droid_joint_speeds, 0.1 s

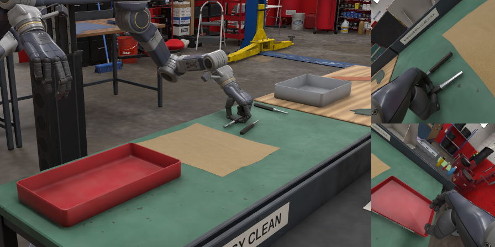R joints 68 74 -49 104 65 -98 19, 474 -353 244, 0 0 -100, 100 0 0, 40, tips 15 19 124, 23 74 125, 6 74 125, -10 40 66, -21 39 59. L joints 87 44 -86 104 34 -67 19, 470 356 -2, 0 -1 -100, -99 -14 0, 4, tips 17 -31 107, 18 -56 108, 6 -44 66, -10 -40 59, -21 -40 53. Torso joints 542. Base. Camera 1428 -901 520, -66 68 -32, 72 70 1

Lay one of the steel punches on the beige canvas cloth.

[0.00, 0.00, 0.00, 0.00, 0.00, 0.00, 0.00, 0.58, 0.000, 0.000, 0.000, 0.000, 0.000, 0.000, 0.000, 0.000, 0.000, 0.000, 0.000, 0.000, 0.000, 0.000, 0.000, -0.22, 0.23, 0.32, 0.20, 0.20, -0.37, 0.14, 1.00, 0.000, 0.000, 0.000, 0.000, 0.000, 0.000, 0.000, 0.000, 0.000, 0.000, 0.000, 0.000, 0.000, 0.000, 0.000, 0.000, 0.000, 0.000, 0.00]
